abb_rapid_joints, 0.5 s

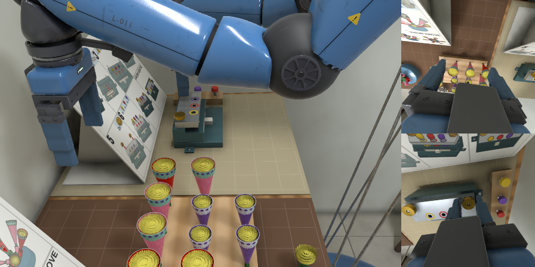R joints 11 17 74 0 -91 -18, 532 -301 877, 0 0 -100, 13 -99 0, 35. L joints -3 29 84 0 -113 3, 596 187 1039, 0 0 -100, 0 -100 0, 94. Torso joints 805. Base. Camera 343 629 1343, 13 -83 -55, -99 -12 -5
T_ROB_R: MoveAbsJ [10.8,17.0,73.7,0.1,-90.6,-18.1], vmax, fine, tool0;
T_ROB_R: g_MoveTo 35.2;
T_ROB_L: MoveAbsJ [-3.2,29.3,84.0,0.0,-113.3,3.2], vmax, fine, tool0;
T_ROB_L: g_MoveTo 94.0;
Set_torso [805.5];
Set_base [0.0,0.0,0.0];

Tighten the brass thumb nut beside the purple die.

T_ROB_R: MoveAbsJ [10.8,17.0,73.7,0.1,-90.7,-18.2], vmax, fine, tool0;
T_ROB_R: g_MoveTo 2.9;
T_ROB_L: MoveAbsJ [-3.2,29.3,83.9,0.0,-113.3,3.2], vmax, fine, tool0;
